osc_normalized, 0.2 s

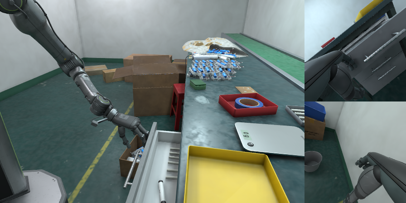R 728 -265 883, 0 0 -100, 100 0 0, 114, tips 18 -13 147, 25 124 148, 5 125 149, -15 125 145, -33 123 122. L 312 605 590, 27 21 -94, -75 -57 -34, 70, tips 18 -11 148, 28 -99 149, 7 -98 148, -12 -48 78, -25 -46 71. Camera 969 246 1143, -75 51 -41, 57 82 -1

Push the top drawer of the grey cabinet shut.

[0.000, 0.000, 0.000, 0.000, 0.000, 0.000, -1.00, 0.000, 0.000, 0.000, 0.000, 0.000, 0.000, 0.000, 0.000, 0.000, 0.000, 0.000, 0.000, 0.000, 0.000, 0.000, 0.183, 0.176, -0.006, 0.038, -0.053, 0.028, -0.26, 0.000, 0.000, 0.000, 0.000, 0.000, 0.000, 0.002, -0.007, 0.005, 0.000, 0.000, 0.000, 0.000, 0.000, 0.000]
